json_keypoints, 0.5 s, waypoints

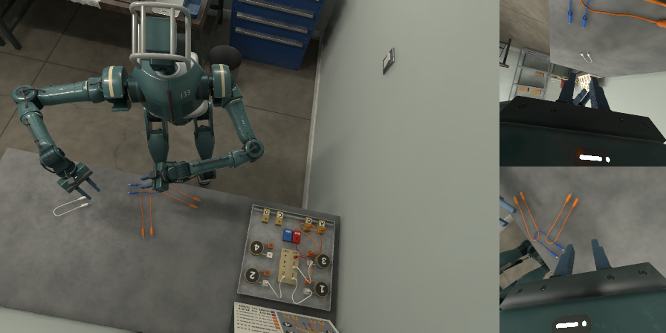R 438 -332 985, 38 38 -84, 71 -70 0, 33. L 403 -140 965, -6 -82 -57, 100 -7 0, 27. Base. Camera 901 92 2203, -39 17 -91, 13 98 12
{"right": {"points": [392.0, -377.8, 1085.9, 419.0, -313.1, 985.0, 456.5, -350.3, 985.0]}, "left": {"points": [410.0, -42.0, 1033.6, 426.6, -141.6, 964.7, 379.9, -138.4, 964.7]}, "base": [0.0, 0.0, 0.000]}

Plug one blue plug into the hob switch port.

{"right": {"points": [392.5, -377.5, 1085.8, 419.5, -312.8, 984.8, 457.0, -350.0, 984.8]}, "left": {"points": [410.7, -41.9, 1033.4, 427.2, -141.6, 964.5, 380.5, -138.3, 964.5]}, "base": [-16.6, -31.7, -0.009]}
